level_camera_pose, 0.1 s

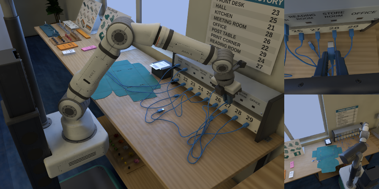R 364 562 824, 34 91 23, 55 1 -84, 14. Base. Camera 745, 0 55 84, 100 0 0
R591641456534591523555501416014 B500500500

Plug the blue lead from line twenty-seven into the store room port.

R597645458535591523555500416000
